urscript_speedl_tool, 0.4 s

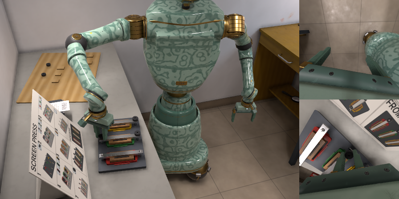R -203 884 887, 0 100 -1, -92 0 40, 25. L 573 1217 1361, 0 100 -1, -100 0 -2, 110. Base. Camera 1744, 0 61 79, 100 0 0

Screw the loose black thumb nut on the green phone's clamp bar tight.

speedl(in_tool([0.000, 0.000, 0.000, 0.00, 0.01, 2.10]), a=5) # right
rq_move(209) # right
speedl(in_tool([0.000, 0.000, 0.000, 0.00, 0.00, 0.00]), a=5) # left
rq_move(0) # left
set_base([0.000, 0.000, 0.000])
